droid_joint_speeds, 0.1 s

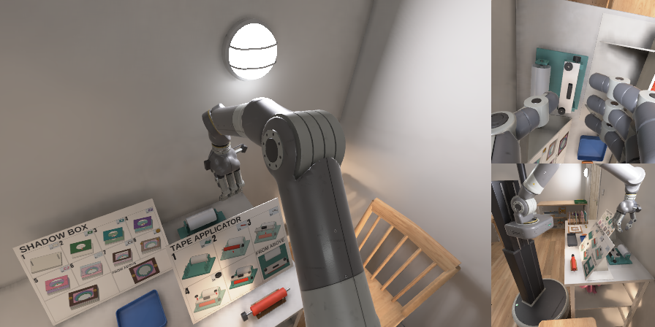R joints -12 38 13 80 -30 74 151, 652 223 298, -1 -1 -100, -82 -57 1, 36, tips 0 -31 176, 30 28 178, 0 28 178, -30 28 178. Torso joints 857. Base. Camera 26 155 937, 77 -1 -64, -1 -100 0

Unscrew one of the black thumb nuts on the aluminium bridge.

[-0.08, 0.36, -0.09, 0.07, 0.12, -0.52, 0.22, 0.76, 0.000, 0.000, 0.000, 0.000, 0.000, 0.000, 0.000, 0.000, 0.000, 0.000, 0.000, 0.000, 0.000, 0.000, 0.000, 0.00]
